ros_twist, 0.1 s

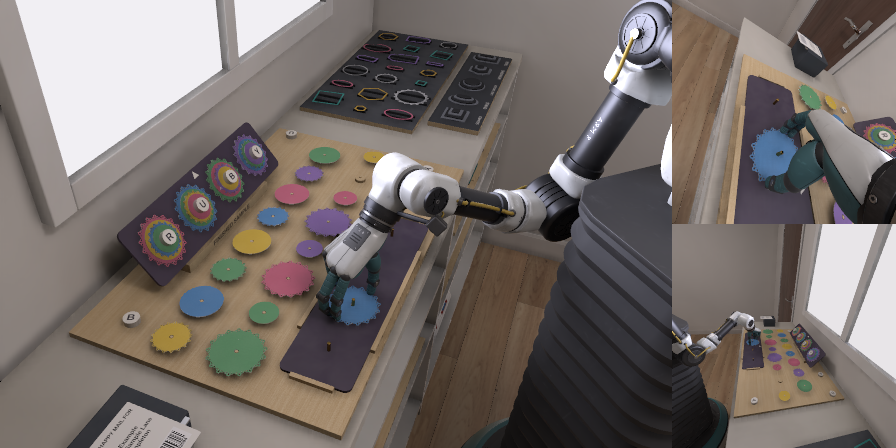R 477 -227 33, 2 1 -100, 95 32 2, 72, tips 15 3 125, 24 90 125, 7 91 125, -10 43 56, -22 41 51. Base. Camera 793 435 756, -31 -73 -61, -93 38 2

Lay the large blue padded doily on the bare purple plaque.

twist: {linear: {x: 0.000, y: 0.000, z: 0.000}, angular: {x: 0.00, y: 0.00, z: 0.00}}
gripper: {position: 0.072}
thumb: {thumb_x: -0.010, thumb_y: -0.090, thumb_z: -0.009}
index: {index_x: 0.009, index_y: 0.049, index_z: -0.009}
middle: {middle_x: -0.001, middle_y: 0.049, middle_z: 0.001}
ring: {ring_x: 0.000, ring_y: 0.000, ring_z: 0.032}
little: {little_x: 0.010, little_y: -0.030, little_z: 0.030}
cmd_vel: {linear: {x: 0.000, y: 0.000}, angular: {z: 0.00}}
